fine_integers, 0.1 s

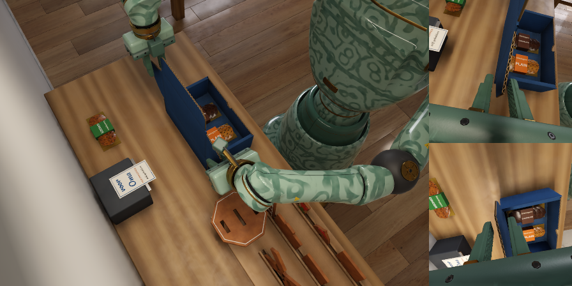R 617 -241 1029, 1 13 -99, -100 6 0, 24. L 634 46 997, -5 -68 -73, -100 7 0, 24. Base. Camera 871 313 1793, -29 -34 -89, -80 59 3
61715,-24132,102897,-20836,22110,1382,2383,63423,4608,99728,17084,-18375,6683,2388,0,0,0

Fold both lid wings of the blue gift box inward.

61747,-24092,102801,-20841,22093,1384,0,63384,4474,99591,17070,-18378,6699,0,4,-13,-1
